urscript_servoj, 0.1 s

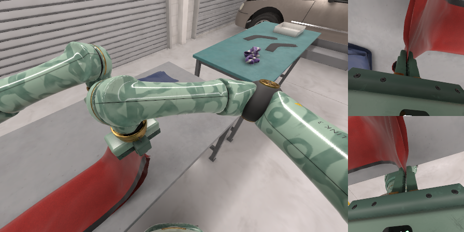R joints 85 -4 -81 106 123 -130 115, 323 92 1029, 11 2 -99, 63 -77 6, 5. L joints 81 44 -70 115 126 -125 -29, 434 180 1029, 4 -3 -100, -62 78 -5, 4. Torso joints 352. Base. Head 0 49. Camera 140 0 1386, 66 0 -75, 0 -100 0
servoj([1.4919, -0.0770, -1.4133, 1.8510, 2.1381, -2.2636, 2.0030]) # right
rq_move(243) # right
servoj([1.4073, 0.7668, -1.2204, 2.0149, 2.1982, -2.1787, -0.5128]) # left
rq_move(247) # left
set_torso([0.352])
set_base([0.000, 0.000, 0.0000])
set_head([-0.0018, 0.8504])

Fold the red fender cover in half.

servoj([1.5737, -0.1188, -1.3997, 1.8227, 2.2146, -2.2666, 2.0234]) # right
rq_move(240) # right
servoj([1.4659, 0.8087, -1.2130, 2.0370, 2.2833, -2.1983, -0.5044]) # left
rq_move(255) # left
set_head([-0.0046, 0.8500])
